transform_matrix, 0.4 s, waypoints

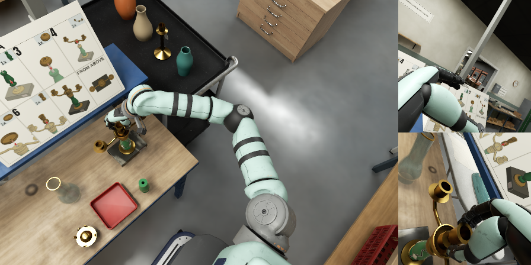R 574 -237 1080, -1 -1 -100, 84 54 -1, 32, tips 13 17 104, 20 62 105, 5 61 105. L 432 228 1434, -3 -100 -6, -96 4 -27, 81, tips 13 10 103, 18 -89 104, 3 -89 105. Base. Camera 188 -22 1952, 17 -39 -91, -80 -59 11
right matrix: -0.540 0.841 -0.008 0.574 0.841 0.540 -0.011 -0.237 -0.005 -0.013 -1.000 1.080; gripper: 0.032; thumb: 0.013 0.017 0.104; index: 0.020 0.062 0.105; middle: 0.005 0.061 0.105
left matrix: -0.273 -0.962 -0.027 0.432 -0.054 0.043 -0.998 0.228 0.961 -0.271 -0.063 1.434; gripper: 0.081; thumb: 0.013 0.010 0.103; index: 0.018 -0.089 0.104; middle: 0.003 -0.089 0.105
base: 0.000 0.000 0.000

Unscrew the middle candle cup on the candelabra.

right matrix: 0.258 0.966 -0.004 0.574 0.966 -0.258 0.000 -0.236 -0.001 -0.004 -1.000 1.081; gripper: 0.033; thumb: 0.013 0.016 0.104; middle: 0.005 0.062 0.105
left matrix: -0.272 -0.962 -0.026 0.432 -0.054 0.042 -0.998 0.228 0.961 -0.270 -0.063 1.434
